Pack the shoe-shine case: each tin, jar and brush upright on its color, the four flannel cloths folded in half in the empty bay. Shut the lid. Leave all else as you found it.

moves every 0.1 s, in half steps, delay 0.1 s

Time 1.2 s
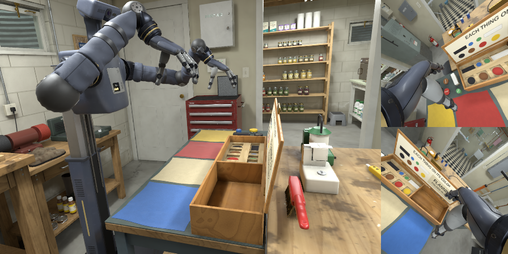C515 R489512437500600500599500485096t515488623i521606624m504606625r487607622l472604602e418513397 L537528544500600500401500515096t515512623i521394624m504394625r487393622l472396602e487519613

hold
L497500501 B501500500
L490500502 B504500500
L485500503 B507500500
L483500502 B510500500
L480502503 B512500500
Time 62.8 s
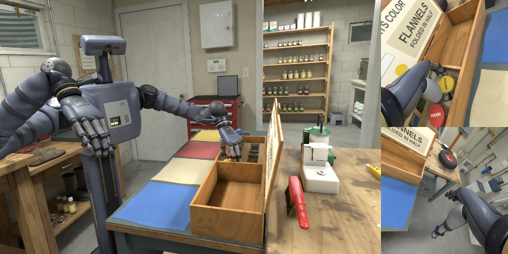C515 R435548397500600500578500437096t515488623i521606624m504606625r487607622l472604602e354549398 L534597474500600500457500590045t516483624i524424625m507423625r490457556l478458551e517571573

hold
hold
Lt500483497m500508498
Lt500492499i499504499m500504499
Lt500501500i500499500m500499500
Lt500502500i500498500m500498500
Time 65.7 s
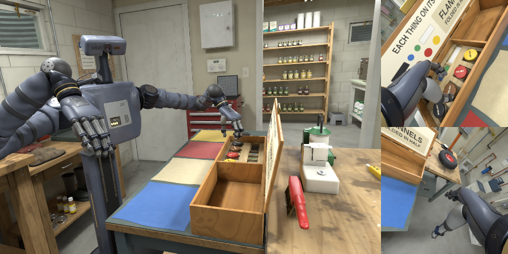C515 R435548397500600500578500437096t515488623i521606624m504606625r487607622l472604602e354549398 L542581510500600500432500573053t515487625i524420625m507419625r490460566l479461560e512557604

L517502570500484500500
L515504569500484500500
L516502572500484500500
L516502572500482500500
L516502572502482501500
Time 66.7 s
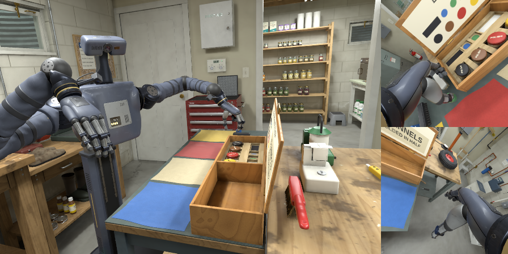C515 R435548397500600500578500437096t515488623i521606624m504606625r487607622l472604602e354549398 L551583552499600500411499546053t515487625i524420625m507419625r490460566l479461560e488524633

L510538549500492500500
L505548528
L502548508
L500538500
L500526500
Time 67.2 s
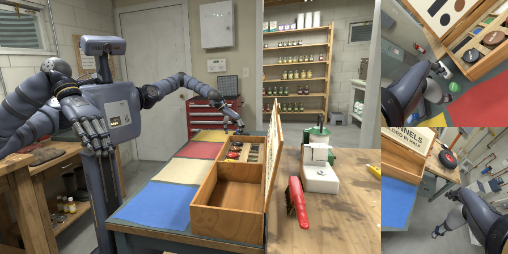C515 R435548397500600500578500437096t515488623i521606624m504606625r487607622l472604602e354549398 L553594560499600500409499541053t515487625i524420625m507419625r490460566l479461560e486522633

L498514499
hold
hold
hold
L502504501
L502510501500498500500
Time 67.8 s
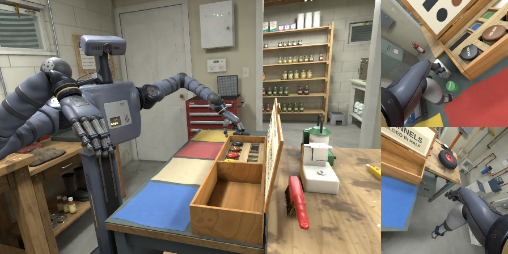C515 R435548397500600500578500437096t515488623i521606624m504606625r487607622l472604602e354549398 L553597560500600500409500541053t515487625i524420625m507419625r490460566l479461560e487523633

L500516500
L499522502
L499524502501500498500
L500524500
L500518500
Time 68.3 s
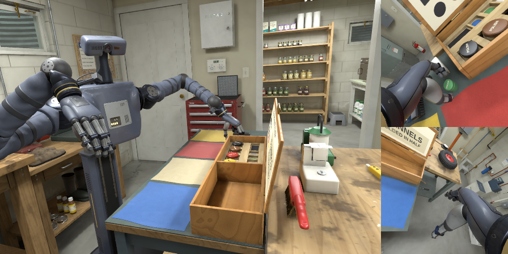C515 R435548397500600500578500437096t515488623i521606624m504606625r487607622l472604602e354549398 L553602560500600500408500540053t515487625i524420625m507419625r490460566l479461560e488525632

L501514503
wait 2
Lm499500500
hold
Lt500496500i500504500m500504500
Lt500488500i500512500m500512500
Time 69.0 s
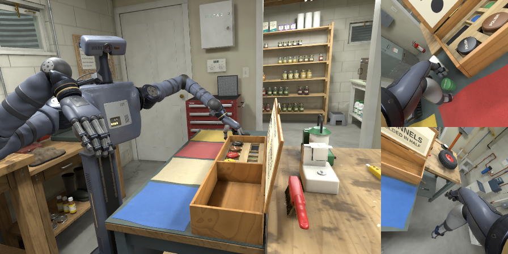C515 R435548397500600500578500437096t515488623i521606624m504606625r487607622l472604602e354549398 L553605561500600500408500540053t515487625i524420625m506419625r490460566l479461560e489525632

Lm500512500
Lt500489500i500512500m500512500
Lt500496500i500504500m500505500
Lt500501500i500499500m500501500
Lt501495498i500501499m500502498r500500499l500500499
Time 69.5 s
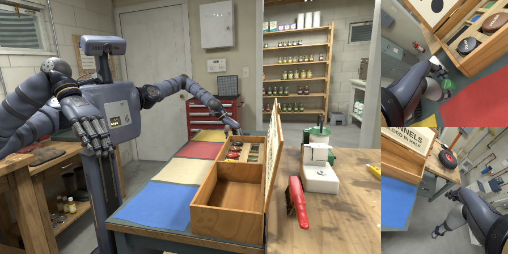C515 R435548397500600500578500437096t515488623i521606624m504606625r487607622l472604602e354549398 L553605561500600500408500540029t515477625i524432626m506432626r490460566l479461560e489525632

Lt501489497i499504499m500505498r500500497l501500497
Lt501487497i499506499
Lt500491498i499504499r500500497
Li500505499r500500497l501499497
Lt500491498
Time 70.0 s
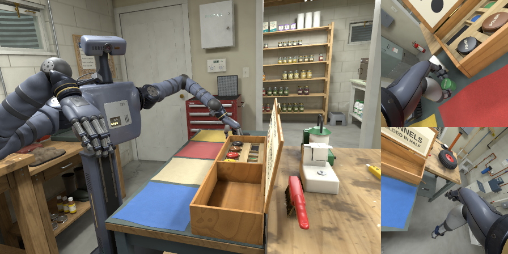C515 R435548397500600500578500437096t515488623i521606624m504606625r487607622l472604602e354549398 L553605561500600500408500540028t515475624i523432625m506432625r490460563l479461557e489525632

Lr500500497
L500498500t500490498i499505499m500506498r500500497l500500498
L500490500l500500498
L500478500500498500500r500499497l500500498
L500464500t500489498l500499498
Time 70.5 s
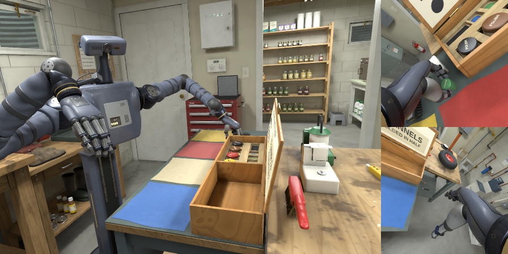C515 R435548397500600500578500437096t515488623i521606624m504606625r487607622l472604602e354549398 L553603561500600500408500540028t515475624i524433625m507432625r490460559l479460553e488524633

L498452499
L498438499r500499499
L500430500t501488497i499506499l500499499
L501428494m499507498r499499499
L502430483r499499499
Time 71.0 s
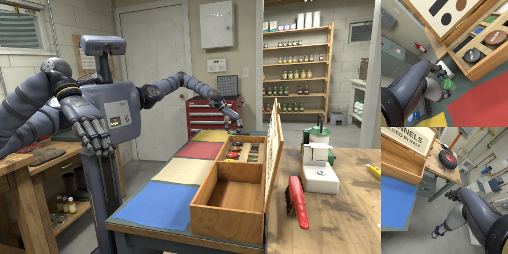C515 R435548397500600500578500437096t515488623i521606624m504606625r487607622l472604602e354549398 L553588561500600500408500539027t515475624i524433625m507432625r490458557l478459551e484520634

L505442466500498500500t501488497i499506498r499498499
L507458449t501487497
L510474435500498500500r500499500
L511488429499496502500
L511498429
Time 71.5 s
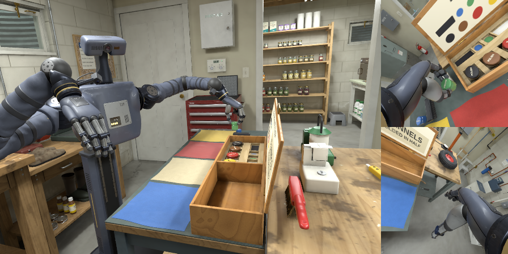C515 R435548397500600500578500437096t515488623i521606624m504606625r487607622l472604602e354549398 L554576550500600500408500538027t515475624i523433625m506433625r490457556l478458551e492530630

L509500428500498500500
L510498426501498498500e556574426
L510498426501496498500e550556420
L508496425
L507498427500498500500
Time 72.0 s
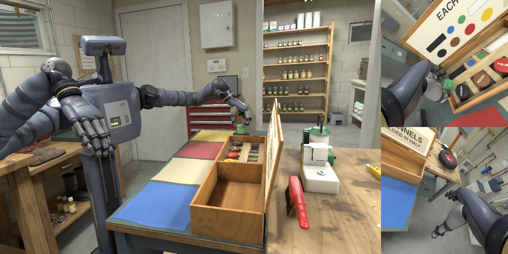C515 R435548397500600500578500437096t515488623i521606624m504606625r487607622l472604602e354549398 L557575528500600500406500535027t515475624i523433625m506433625r490457556l478458551e511555606

L509498428
L509498428500498500500
L507498427
L507498427498496499500
L509500428
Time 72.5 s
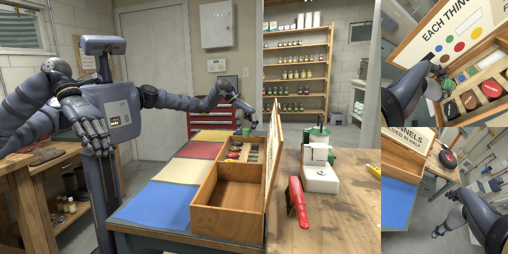C515 R435548397500600500578500437096t515488623i521606624m504606625r487607622l472604602e354549398 L560575509499600500406499534027t515475624i523433625m506433625r490457556l478458551e517560588

L508504430501498498500t500487497
L508516434501498498500
L508530443
L505542466
L501546489
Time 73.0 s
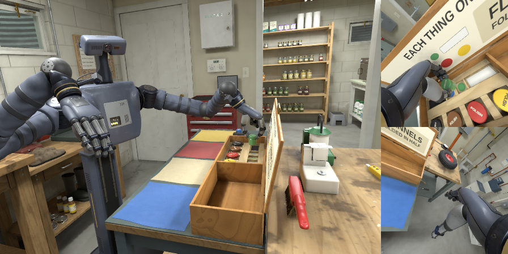C515 R435548397500600500578500437096t515488623i521606624m504606625r487607622l472604602e354549398 L562579490500600500405500531027t515475624i523433625m506433625r490457556l478458551e520564569

L498538499
L499526502
L499512502
hold
hold
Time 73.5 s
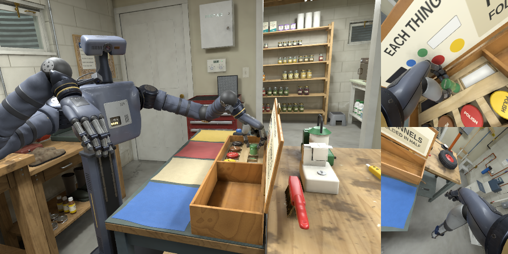C515 R435548397500600500578500437096t515488623i521606624m504606625r487607622l472604602e354549398 L562587489500600500405500531027t515475624i523433625m506433625r490457556l478458551e519567571

hold
L500500500
hold
L500504500
L498506499
L500508500
L500510500
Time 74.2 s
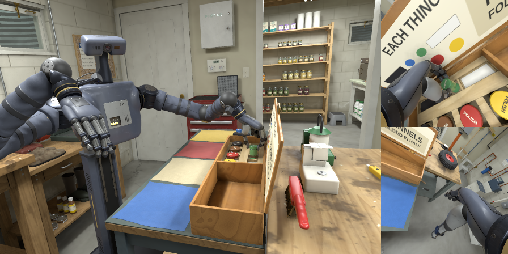C515 R435548397500600500578500437096t515488623i521606624m504606625r487607622l472604602e354549398 L562588489500600500405500531027t515475624i523433625m506433625r490457556l478458551e518567571

L499510502
L497510501
L498510499
L500510500
L500510500t499487497
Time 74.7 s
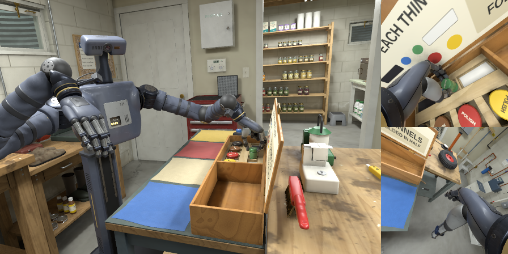C515 R435548397500600500578500437096t515488623i521606624m504606625r487607622l472604602e354549398 L562591489500600500405500531027t515475624i523433625m506433625r490457556l478458551e518568571

L499508502
L499506502
L500504500
hold
hold
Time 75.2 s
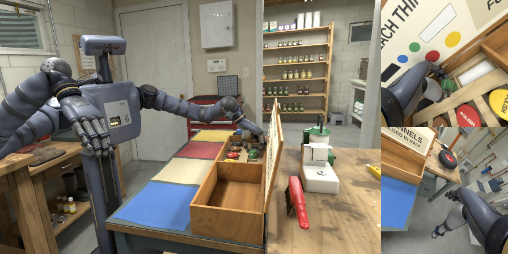C515 R435548397500600500578500437096t515488623i521606624m504606625r487607622l472604602e354549398 L562593489500600500405500531027t514475624i523433625m506433625r490457556l478458551e517569572

L500502500499500502500t500490498i500504499m500505498
Lt500497500i500501500m500502500
Lt500501500i500499500m500499500
Lt500502500i500498500m500497500
Lt500503500i500496500m500496500
Lm500496500
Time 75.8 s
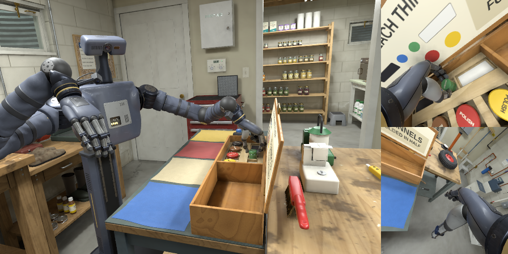C515 R435548397500600500578500437096t515488623i521606624m504606625r487607622l472604602e354549398 L562593489500600500405500531031t514478625i524432625m506432625r490457556l478458551e517570572

Lm500495500
hold
Lm500494501
Lm500493502
Lm500492502
